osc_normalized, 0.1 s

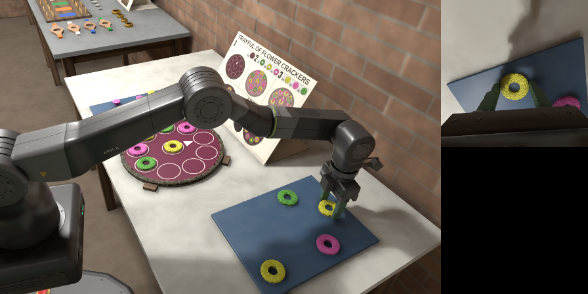R 821 -79 24, 0 0 -100, -1 -100 0, 57. Base. Camera 331 -606 739, 23 74 -63, 96 -26 4

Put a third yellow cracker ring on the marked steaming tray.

[-0.012, 0.016, 0.069, 0.000, 0.000, 0.000, 0.01, 0.000, 0.000, 0.000]
